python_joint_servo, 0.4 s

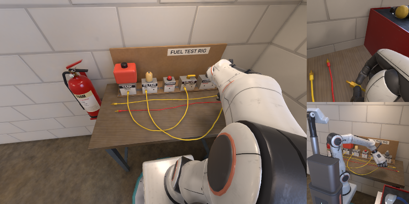R joints 31 -15 125 -59 70 111, 386 -343 938, 42 -20 -88, -68 -72 -16, 0, tips 24 52 155, 26 78 157, 9 64 89, -14 60 80, -31 59 73. Torso joints 341. Base. Camera 19 145 1408, 68 -9 -73, -14 -99 0
arm.servo_j([0.547, -0.259, 2.178, -1.023, 1.222, 1.934])
arm.gripper.move(0.000)
arm.move_thumb(0.024, 0.052, 0.155)
arm.move_index(0.026, 0.078, 0.157)
arm.move_middle(0.009, 0.064, 0.089)
arm.move_ring(-0.014, 0.060, 0.080)
arm.move_little(-0.031, 0.059, 0.073)
torso.move(0.341)
base.move(0.000, 0.000, 0.000)

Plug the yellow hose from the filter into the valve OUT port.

arm.servo_j([0.458, -0.309, 2.221, -0.846, 0.999, 1.709])
arm.move_thumb(0.029, 0.080, 0.138)
arm.move_index(0.032, 0.051, 0.138)
arm.move_middle(0.009, 0.063, 0.089)
arm.move_ring(-0.014, 0.061, 0.079)
arm.move_little(-0.030, 0.059, 0.073)
